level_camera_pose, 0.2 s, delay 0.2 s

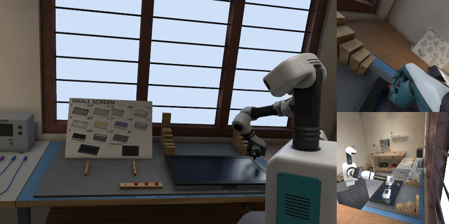R 490 559 1380, 5 100 1, 98 -5 18, 0, tips 17 39 107, 19 51 108, 6 43 74, -10 40 66, -21 39 60. Base. Camera 1433, 2 25 97, 100 -8 0
R623640595505600501598495518000t500500500i500500500m500500500r500500500l500500500 B500500500

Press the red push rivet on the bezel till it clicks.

R622643595t502510494i502490494m500500497r500500497l500500497
